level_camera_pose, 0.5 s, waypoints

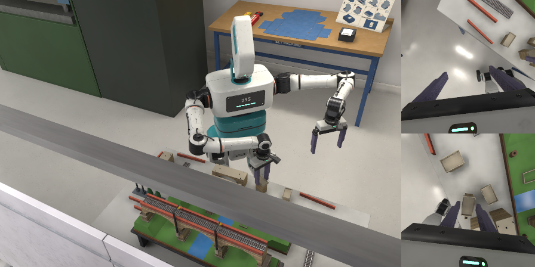R 206 1365 1225, 0 100 0, -84 0 -55, 49. L 522 1223 1284, 0 100 0, -97 0 -23, 128. Base. Camera 1444, -5 64 76, 100 8 0
R551841556500600500416500445049 L630806571500600500403500477128 B500500500

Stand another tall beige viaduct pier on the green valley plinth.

R551842556500600500416500445031
